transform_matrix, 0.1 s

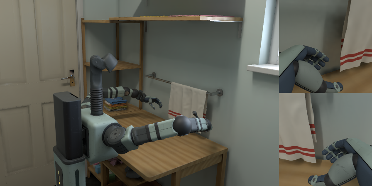R 637 -188 126, 14 82 -56, 99 -14 5, 50, tips 12 8 104, 18 71 105, 3 71 105, -11 71 102. L 653 244 136, 5 -80 -59, -99 5 -15, 50, tips 13 -8 104, 18 -71 105, 3 -70 105, -11 -71 102. Base. Camera -530 -1229 726, 55 80 -25, 82 -57 1
right matrix: 0.039 0.989 0.139 0.637 0.556 -0.137 0.820 -0.188 0.831 0.045 -0.555 0.126; gripper: 0.050; thumb: 0.012 0.008 0.104; index: 0.018 0.071 0.105; middle: 0.003 0.071 0.105; ring: -0.011 0.071 0.102
left matrix: -0.149 -0.988 0.048 0.653 -0.594 0.050 -0.803 0.244 0.791 -0.148 -0.594 0.136; gripper: 0.050; thumb: 0.013 -0.008 0.104; index: 0.018 -0.071 0.105; middle: 0.003 -0.070 0.105; ring: -0.011 -0.071 0.102
base: 0.000 0.000 0.000

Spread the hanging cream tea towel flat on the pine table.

right matrix: 0.100 0.980 0.172 0.649 0.513 -0.199 0.835 -0.195 0.852 0.004 -0.523 0.122; thumb: 0.013 0.009 0.104
left matrix: -0.097 -0.992 0.075 0.661 -0.577 -0.006 -0.817 0.236 0.811 -0.122 -0.572 0.135; middle: 0.003 -0.071 0.105; ring: -0.010 -0.071 0.102
